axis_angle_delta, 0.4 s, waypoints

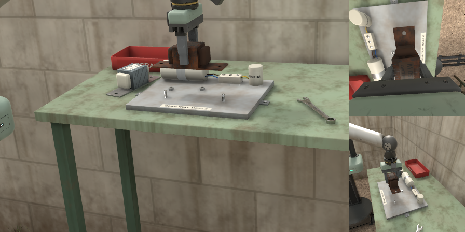R 540 389 1004, 0 0 -100, 0 -100 0, 56. Camera 1071 -877 1388, -39 84 -37, 92 39 -8

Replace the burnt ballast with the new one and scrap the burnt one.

position: -10.0 11.3 0.8; rotation: -0.38 -0.85 0.36 0.1; gripper: 4.5
